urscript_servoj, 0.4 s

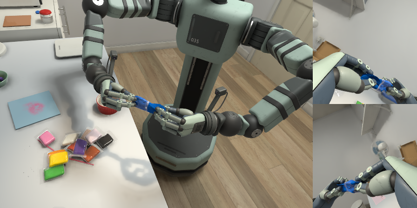R joints 102 41 40 87 -53 -6 -1, 598 -81 239, -1 100 1, 95 1 30, 1, tips 11 29 105, 20 42 106, 5 45 106, -8 34 53. L joints 103 30 41 88 -52 6 -2, 599 -2 243, 0 -100 0, -95 0 -30, 5, tips 14 -29 105, 20 -47 105, 5 -47 106, -8 -34 54. Torso joints 610. Camera 950 95 623, -68 -21 -70, -40 91 11
servoj([1.7852, 0.7138, 0.7067, 1.5226, -0.9335, -0.1081, -0.0241]) # right
rq_move(250) # right
set_thumb([0.011, 0.029, 0.105]) # right
set_index([0.020, 0.042, 0.106]) # right
set_middle([0.005, 0.045, 0.106]) # right
set_ring([-0.008, 0.034, 0.053]) # right
servoj([1.7983, 0.5221, 0.7155, 1.5373, -0.9037, 0.0978, -0.0423]) # left
rq_move(238) # left
set_thumb([0.014, -0.029, 0.105]) # left
set_index([0.020, -0.047, 0.105]) # left
set_middle([0.005, -0.047, 0.106]) # left
set_ring([-0.008, -0.034, 0.054]) # left
set_torso([0.610])

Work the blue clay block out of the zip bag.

servoj([1.7858, 0.7185, 0.7047, 1.5193, -0.9357, -0.1154, -0.0209]) # right
rq_move(255) # right
set_thumb([0.013, 0.039, 0.103]) # right
set_index([0.019, 0.037, 0.104]) # right
set_middle([0.005, 0.038, 0.104]) # right
set_ring([-0.008, 0.034, 0.051]) # right
servoj([1.7987, 0.5237, 0.7145, 1.5374, -0.9041, 0.0966, -0.0419]) # left
rq_move(249) # left
set_thumb([0.013, -0.032, 0.104]) # left
set_middle([0.005, -0.045, 0.105]) # left
